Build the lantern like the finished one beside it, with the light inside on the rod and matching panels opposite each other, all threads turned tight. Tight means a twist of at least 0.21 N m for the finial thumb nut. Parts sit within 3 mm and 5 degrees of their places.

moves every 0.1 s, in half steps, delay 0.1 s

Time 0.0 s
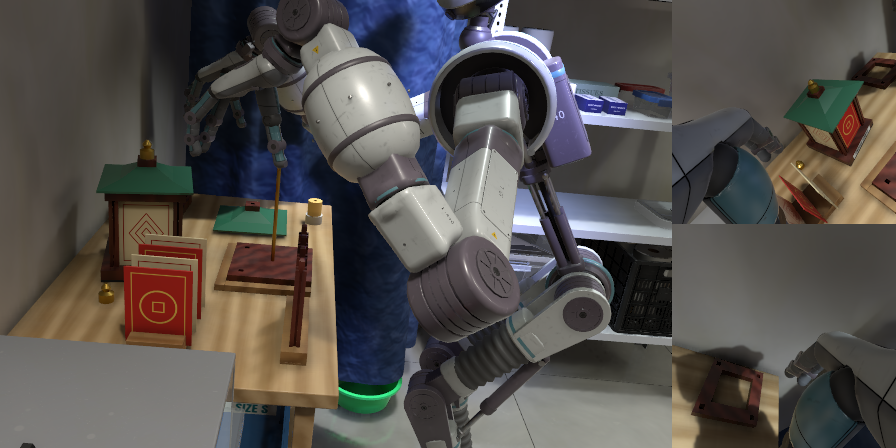C521 R435591654500600500405500530119t521486652i530630654m506630655e520612707 L469572515500600499595500469119t521514652i530370654m506370654e553594447

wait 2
B496500500
B486500500
B472500500
B459500500
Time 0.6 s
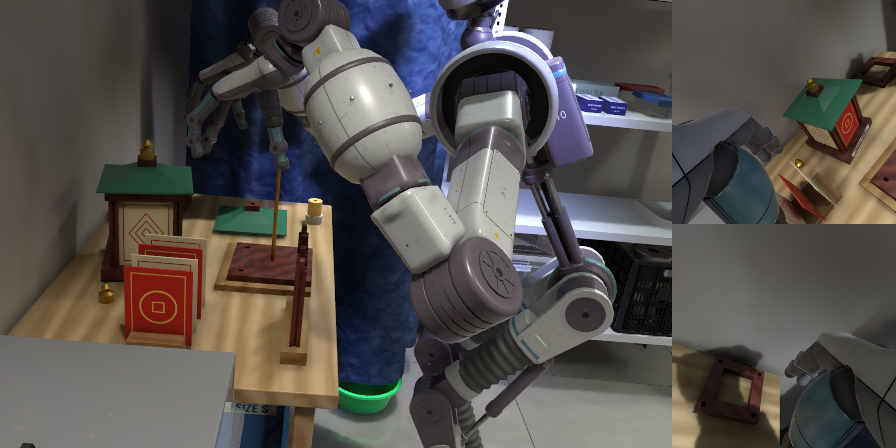C521 R438592653501600500405501530119t521486652i530630654m506630655e525612706 L472573514501600499595499469119t521514652i530370654m506370654e558594446

B447501500
B439501499
B435501499
B435500499
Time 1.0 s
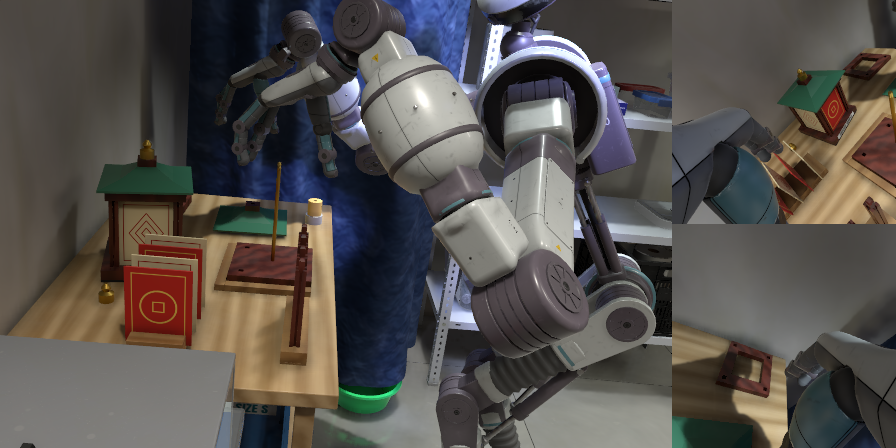C521 R462591645500600500405500530119t521486652i530630654m506630655e548612698 L496572506500600499595500469119t521514652i530370654m506370654e580594439

B438500500
B443500500
B453501500
B465501500
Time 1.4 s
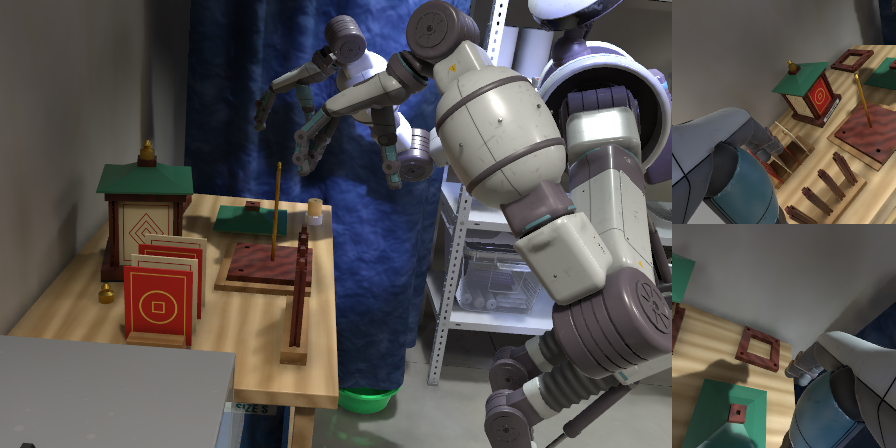C521 R485590638500600501405500530119t521486652i530630654m506630655e570613691 L519572499499600499595500469119t521514652i530370654m506370654e602595431

B479500500
hold
hold
hold
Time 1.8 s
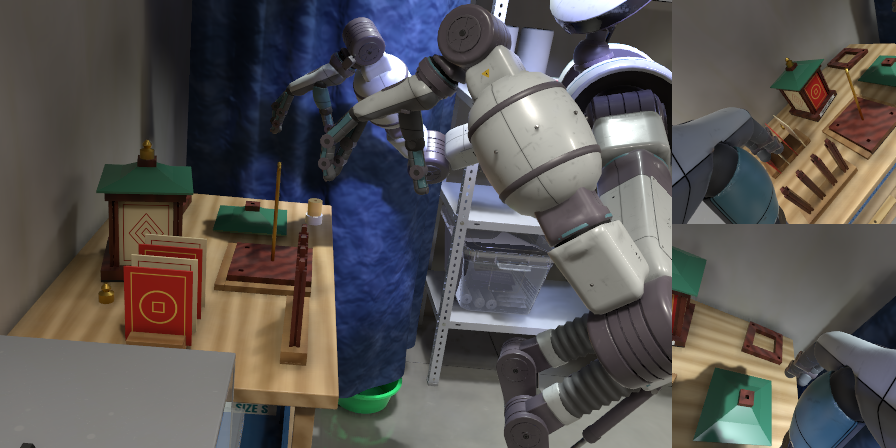C521 R490590637500600501405500530119t521486652i530630654m506630655e575612690 L524572497499600499595500469119t521514652i530370654m506370654e607595430

hold
hold
hold
hold
